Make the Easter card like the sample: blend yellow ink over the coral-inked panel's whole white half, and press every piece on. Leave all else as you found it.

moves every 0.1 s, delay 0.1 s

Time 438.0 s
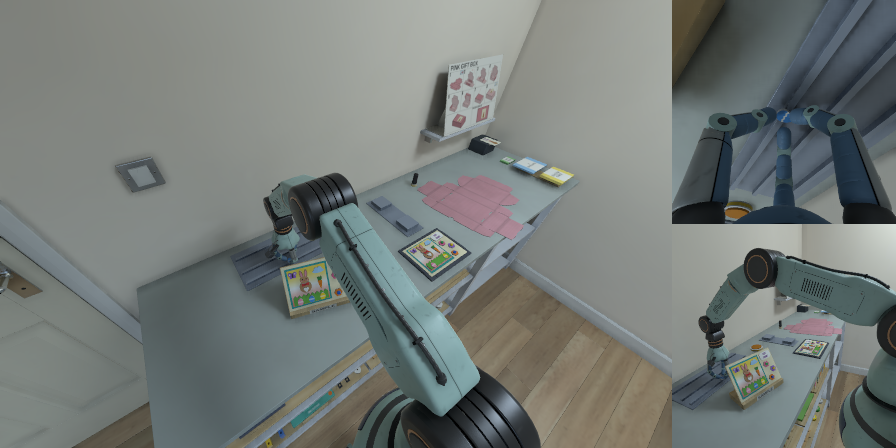C543 R456683394500600500442500582013t500484644i512507643m488507643e494572333

Rt500505498i495497498m505497498
Rt500494503i508504504m492505505
Rt500495502m491505505
Rt500500502i502501503m494504504
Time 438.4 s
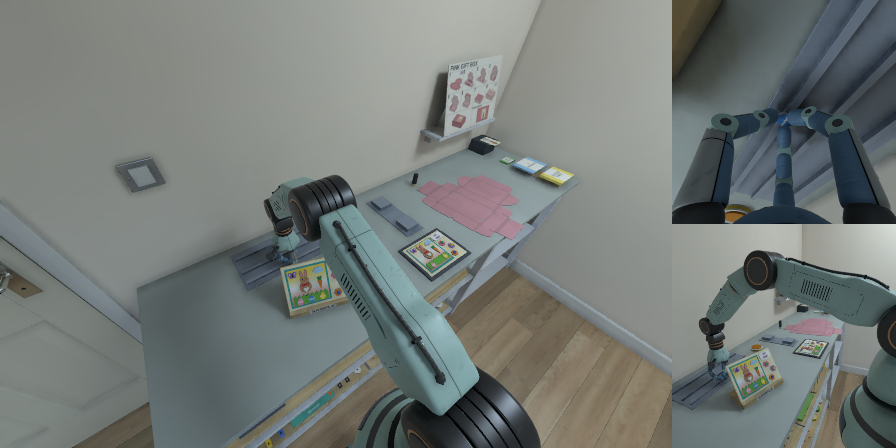C543 R456684394500600500442500582020t500480646i515508645m485509645e494572333

hold
hold
Rt500504500i496498500
Rt500504500i496498500
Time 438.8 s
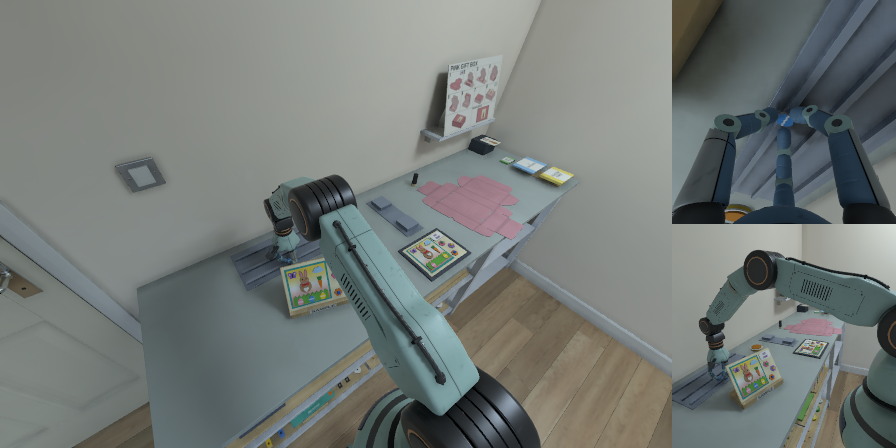C543 R456683394500600500442500582018t500484646i514508646m483510646e494572333

Rt500504500
Rt500499500i496498500
Rt500505498i494496497m507496497
Rt500505497
R501501501t500506497m507496497
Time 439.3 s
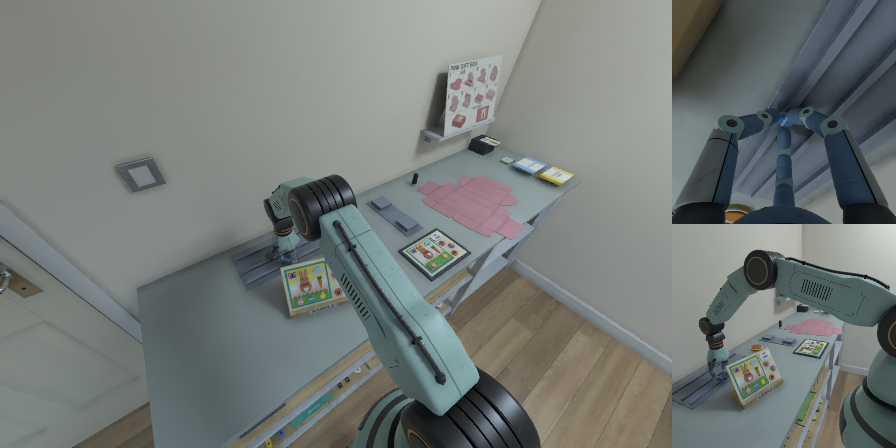C543 R456683394500600500442500582012t500486646i511506646m486508645e494572333

R501499501i495497497m503498499
R500497501t500504499
R502494501i495498497m502499499
R508488502t500503499i495498497m504498498
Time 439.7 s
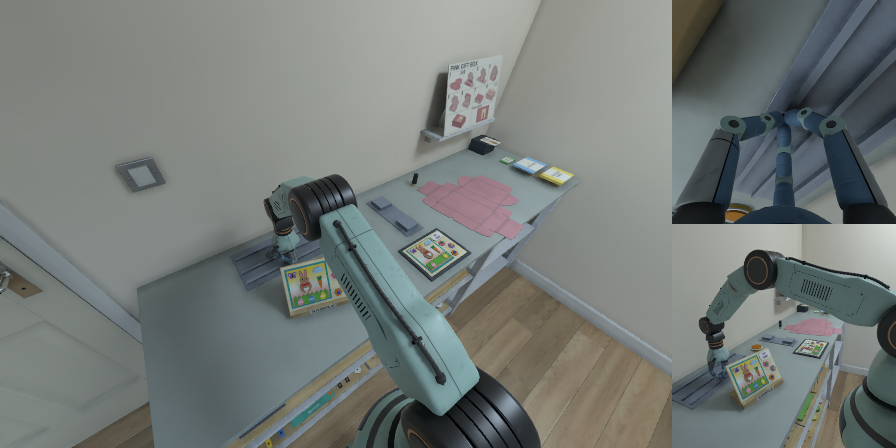C543 R456682394500600500442500582005t500490645i508504644m489506644e495571333

R519485505t500504498i494497497m505497497
R536490512i493497497m506497497
R551497517t500506497i492496496m507496496
R558499519i491495495m508495496
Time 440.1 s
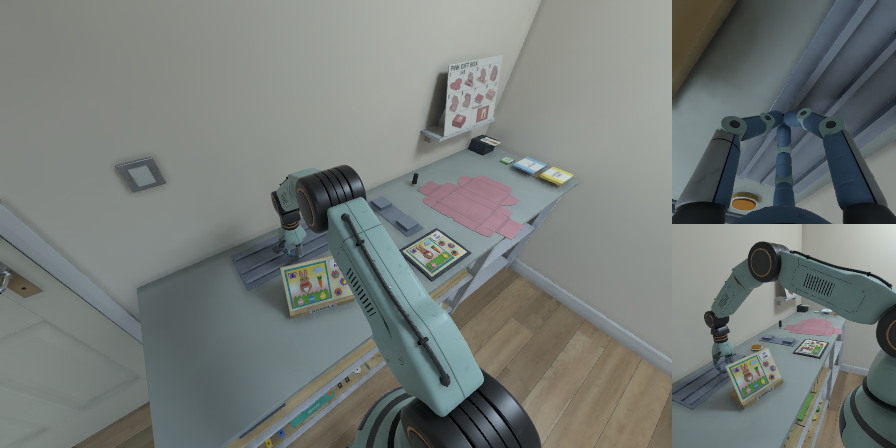C543 R468678398500600500442500582005t500490645i508504645m489506644e503565335

R559500519t500507496i490495494m509495495
R559500519t500508496i489494493m510494494
R559500519t500509495i488494492m511494493
R559500519t500510494i487493491m512493492
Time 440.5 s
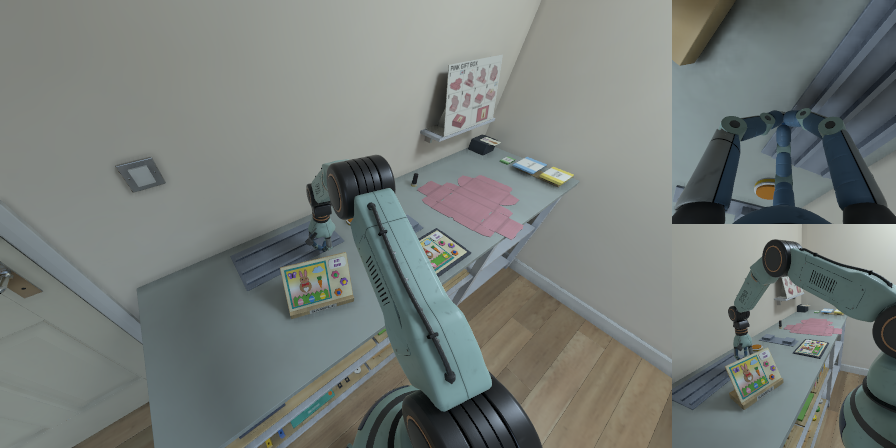C543 R494678406499600500442500582005t500490645i508504645m488506645e516564340

R560500517500501499500i486493491m513493492
R560500513t500511494i485492490m514492491
R561500508t500512493i484492489m515492490
R562500502t500513492i483491488m516491489
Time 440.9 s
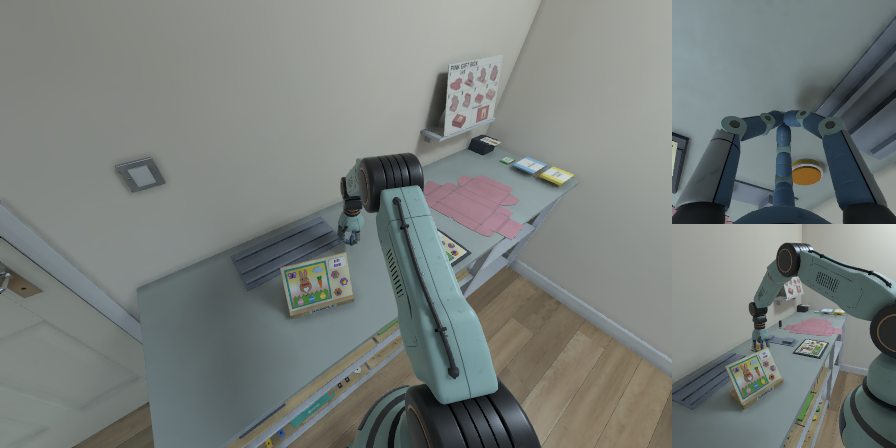C543 R524678413500600500443500582005t500490645i508504645m489506644e530564343

R562500497500500500500t500514492i482491487m517490488
R560500490t500514491i481490486m518490487
R560500486
R559500483
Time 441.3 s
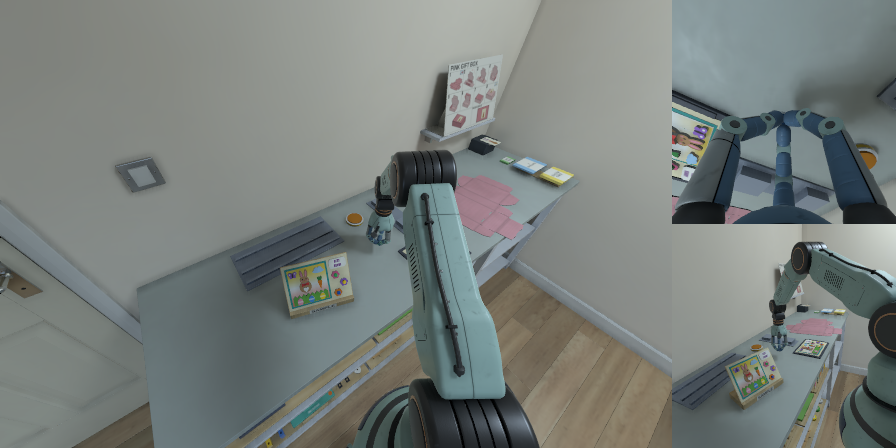C543 R548678410499600500443500582005t500490645i508504645m489506644e545561342

R560500481
R560499481
R558500482t500516490i480489484m520489486
R557500482
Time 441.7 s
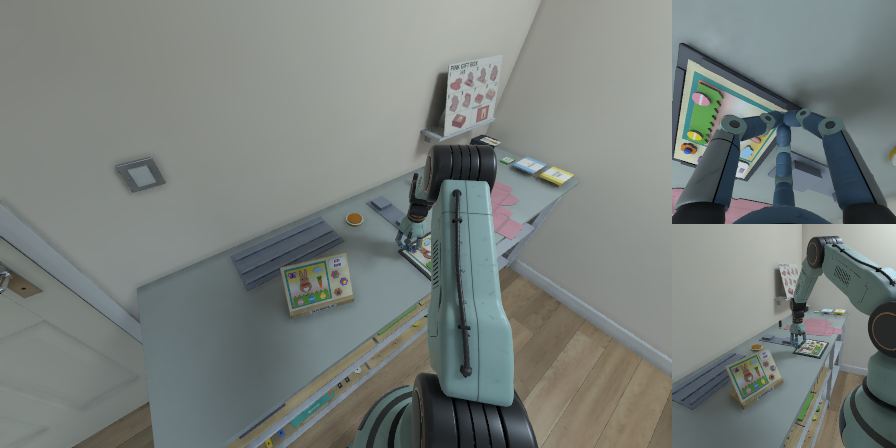C543 R575678402500600500443500582005t500490645i508504645m489506644e559558339

R554500483
R543500486
R531500490t500517490i479488484m521488485
R516500495
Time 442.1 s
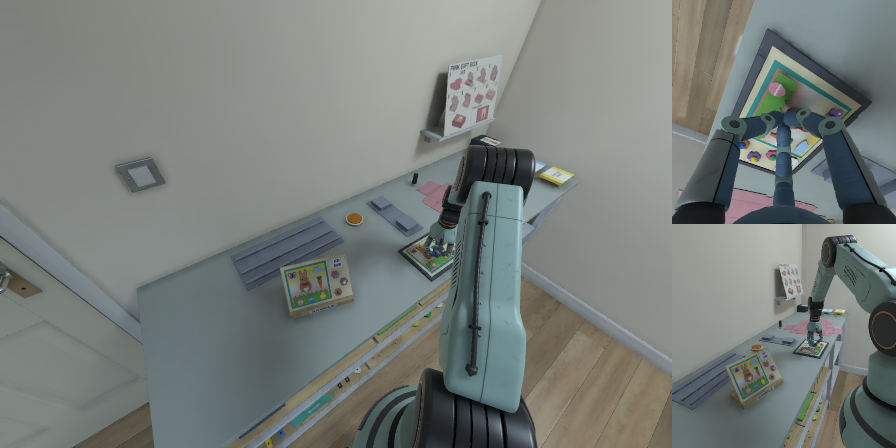C543 R596678395500600500443500582005t500490645i508504645m489506644e569558336

hold
R500500501
hold
R500500500500501500500
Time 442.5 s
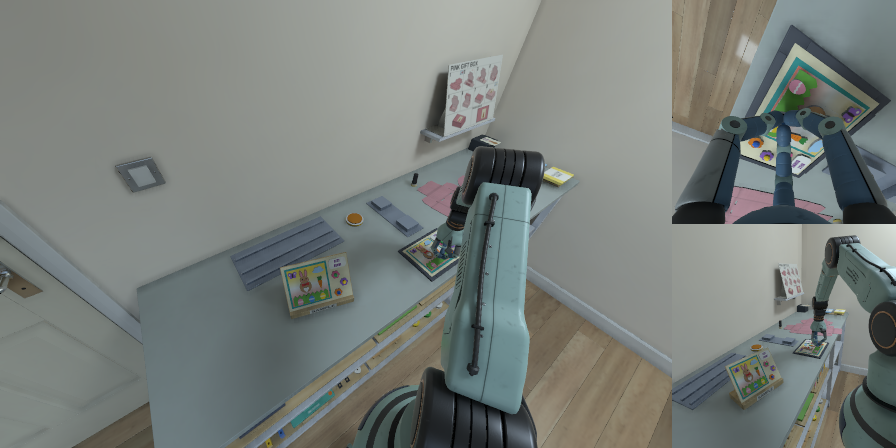C543 R599678395500600500443500582005t500490645i508504645m489506644e570559335

hold
hold
R498505500
R497510501500501500500
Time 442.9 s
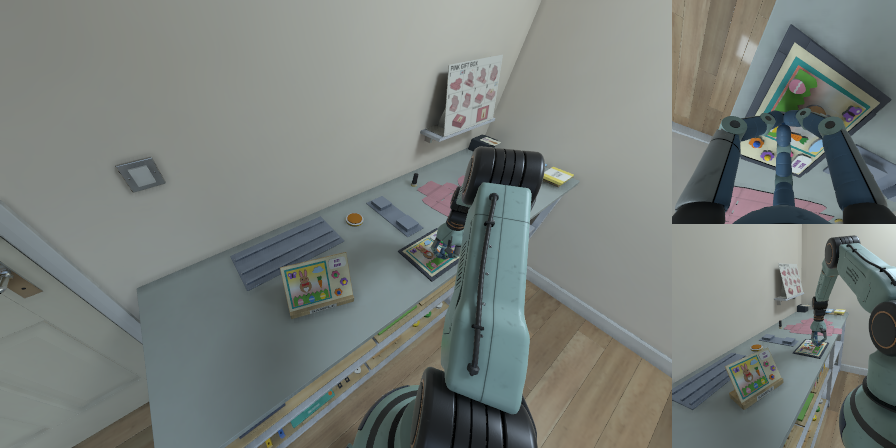C543 R599679395500600500444500583005t500490645i508504645m489506644e570559336

R498511501
R499509500
R500505500
hold
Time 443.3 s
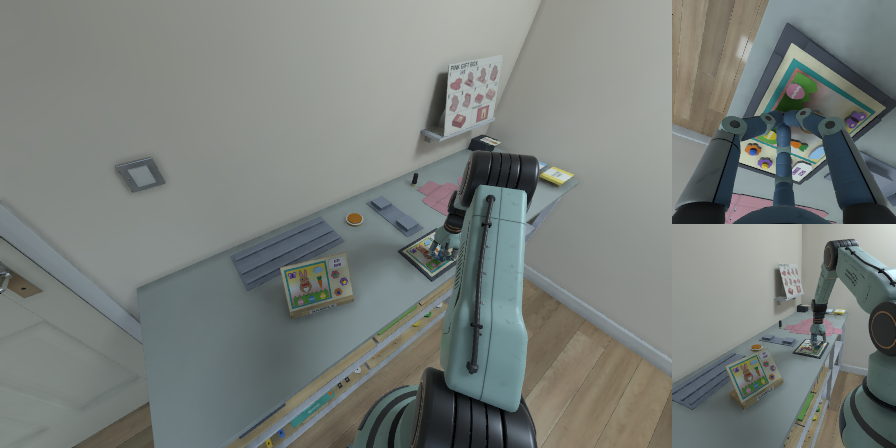C543 R598682395500600500444500583005t500490645i508504645m489506644e570561337

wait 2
Rt500515491i481490486m519489487
Rt500506496i491496494m510495494
Rt500495500i504503500m499501500
Rt500491502i508506502m495503502
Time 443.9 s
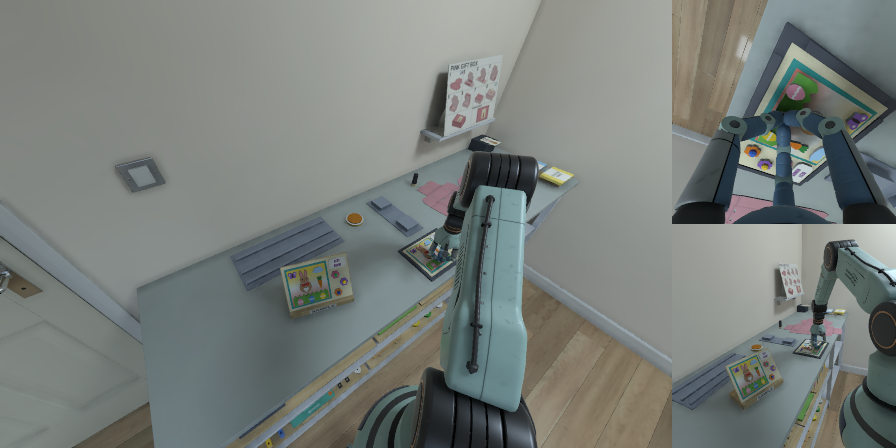C543 R598682395500600500444500583005t500490644i508504644m489506644e570561337

Rt500490503i510506503m494504503
Rt500494502i507504503
R500498500i503501501m498501501
R500495500
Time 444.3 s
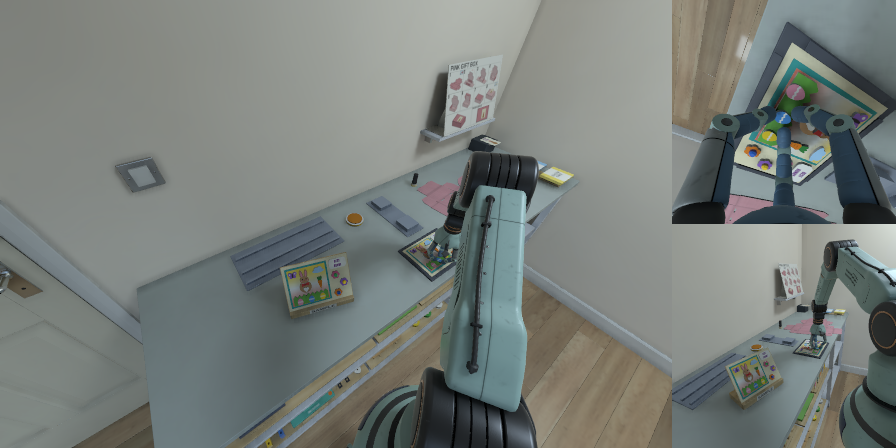C543 R598682395500600500444500583022t500481647i517509647m483510647e570561337

R500494500
hold
hold
hold
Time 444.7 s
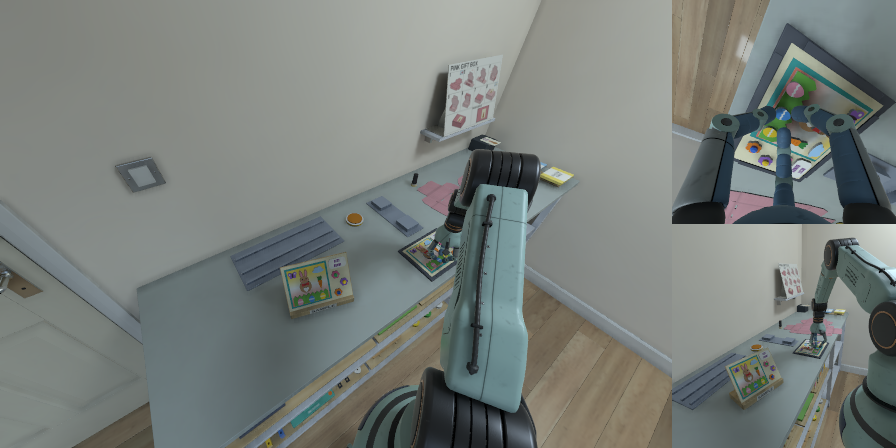C543 R598680395500600500444500583022t500481647i517509647m483509647e570560336

Rt500506500i495498500m505497500
hold
Rt500506500i495498500m505497500
Rt500506500i495497500m505497500
Rt500506500i495497500m505497500
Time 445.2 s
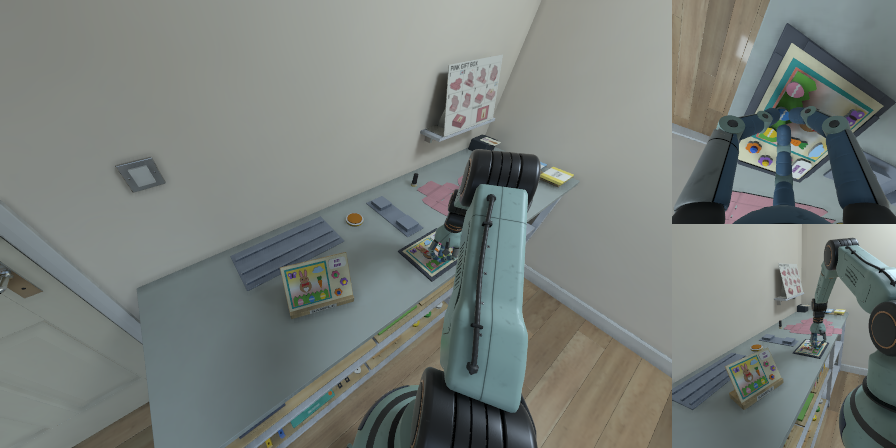C543 R598680395500600500444500583010t500488647i511507647m489506647e570560336

Rt500506500i495497500m505497500
Rt500506499i495497499m506497499
Rt500502499i498499499m502499499
R500503500t500505498i494496497m506496497
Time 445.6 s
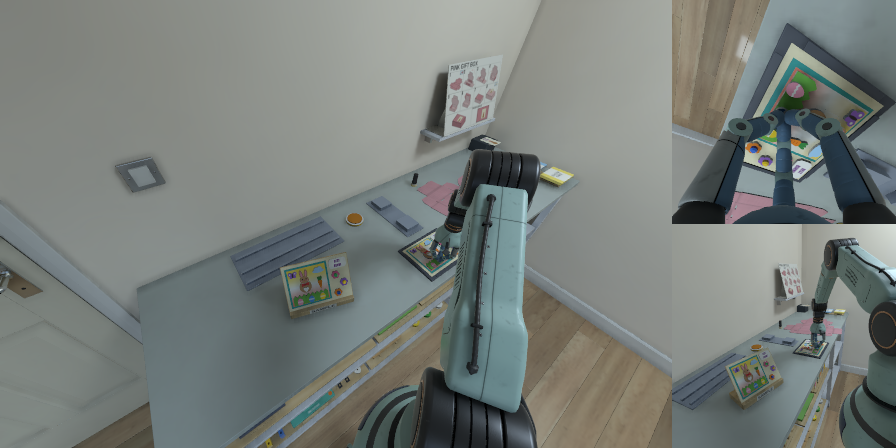C543 R598680395500600500444500583000t500493647i507505647m493504648e570560336

R501508500
R501509500t500505498m506496497
R501506500
Rt500512494i486492491m514492491
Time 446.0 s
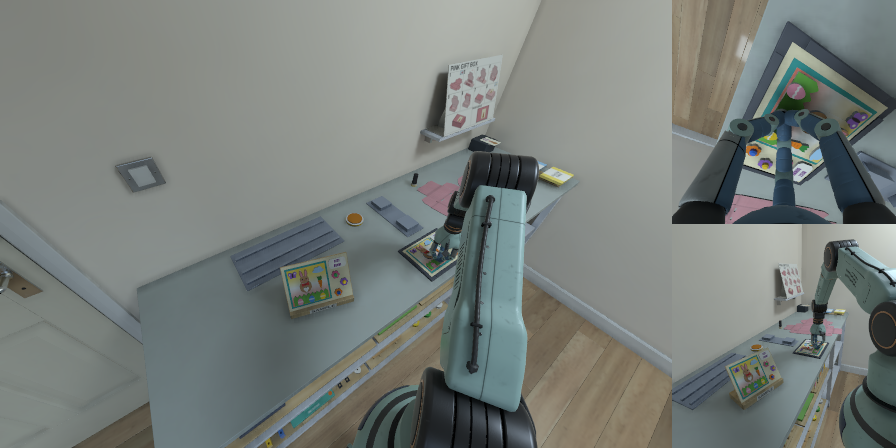C543 R598682395500600500444500583000t500493647i507504647m494504647e571561337

Rt500519488i477487482m523486482
Rt500522485i474485478m526484478
R500506499t500521486
Ri475485479
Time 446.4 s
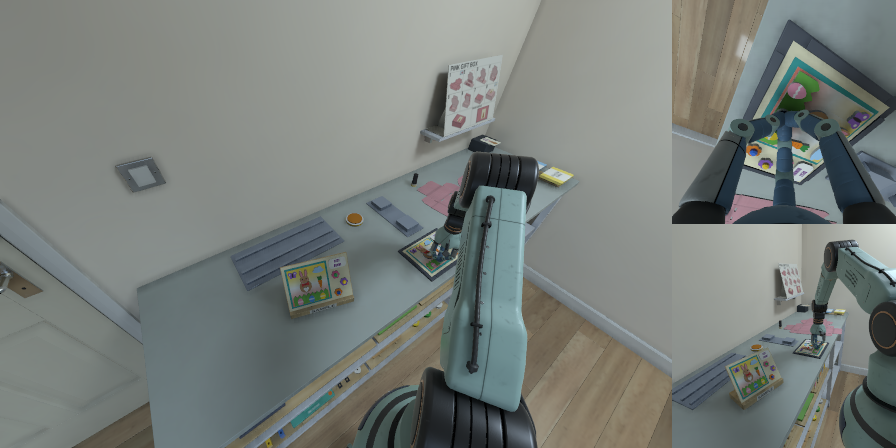C543 R599682395500600500444500583000t500495646i505504646m495504646e571562337

R499503499
R499498499
R499496499
R500496500m525484479
hold
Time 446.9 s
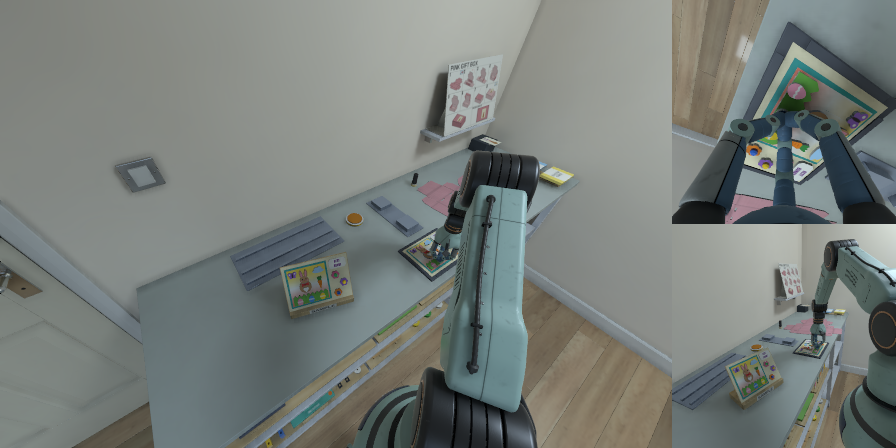C543 R598681395500600500444500583000t500495646i505504646m495504646e570561336

hold
hold
R500498500t500515489i479487483m521487483
R500494500t500495498i499499495m501498495
R500483502500496500500t500474501i523512501m477512501
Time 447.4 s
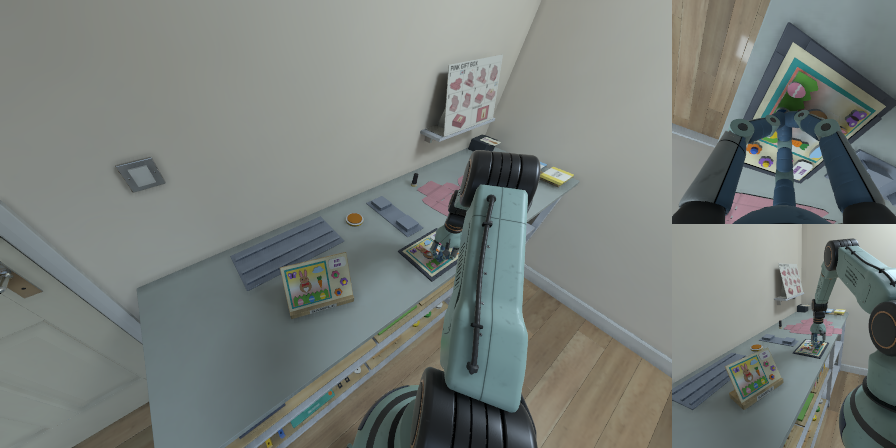C543 R598680395500600500444500583000t500494646i506504646m495504646e570560336

R500471506500489500500t500469501i531518501m469518501
R499458514500473500500i529517503m471518503
R499450521500457500500t500483500m483510500
R499447524500451500500t500491500
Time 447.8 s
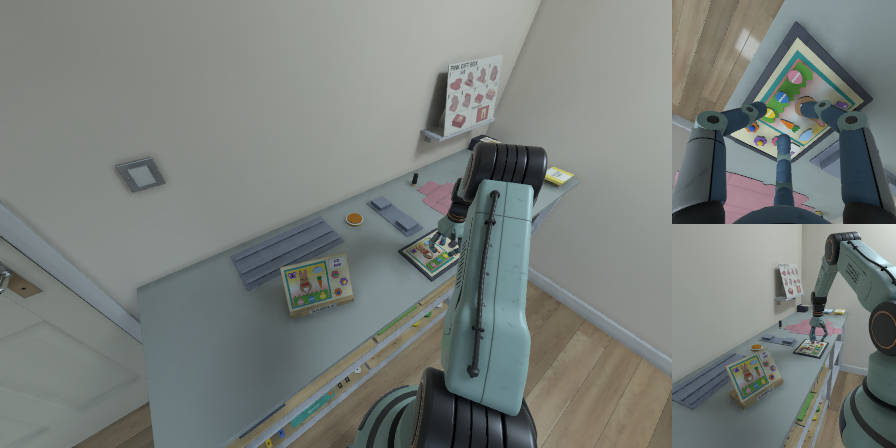C543 R598666399500600500422500563059t500464647i533519647m467519647e568554333

R499449523499452500500
R499458519500460500500
R500471514500471500500
R500485507500484500500
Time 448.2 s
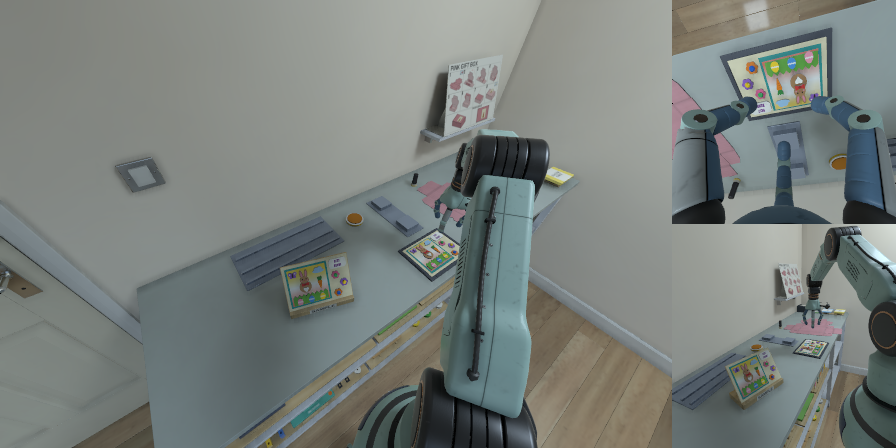C543 R598645408500600501400500503070t500457647i537521647m463521646e567552333

R500496502
hold
hold
hold
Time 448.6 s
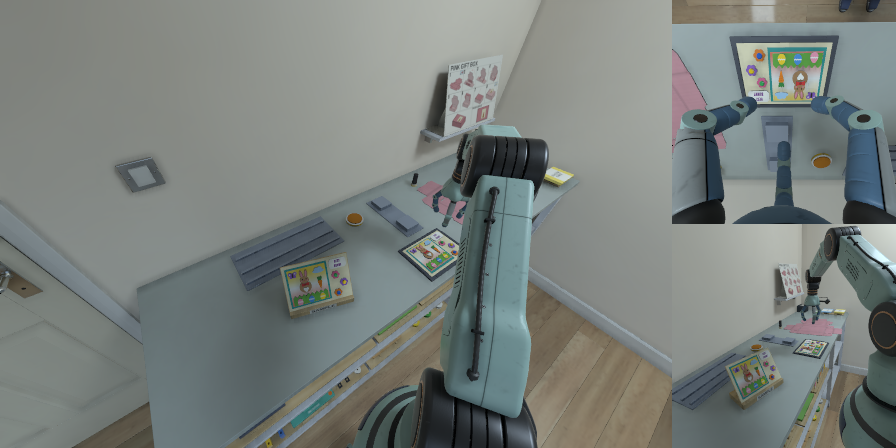C543 R598643409500600500400500494070t500457647i537521647m463521646e566552333

hold
hold
hold
hold
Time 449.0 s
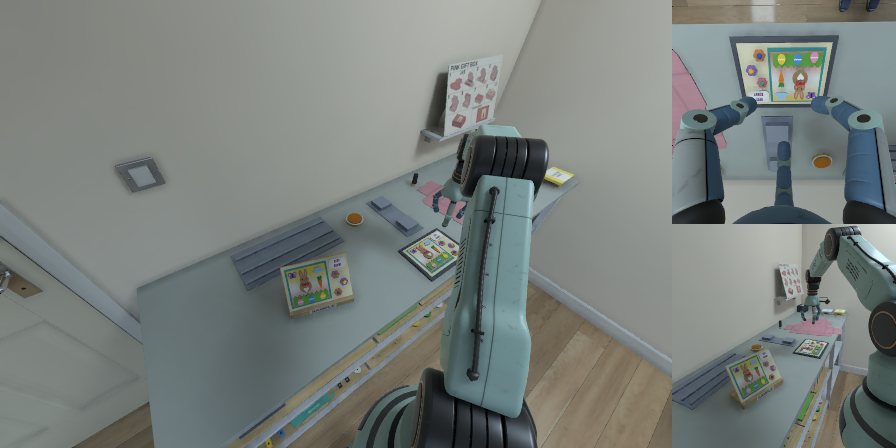C543 R598643409500600500400500494070t500457647i537521647m463521646e566552333

hold
hold
hold
hold
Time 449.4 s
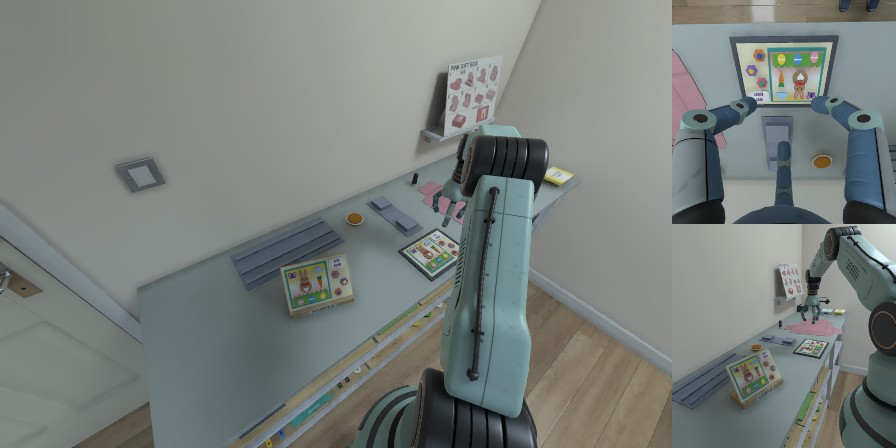C543 R598643409500600500400500494070t500457647i537521647m463521646e566552333

done
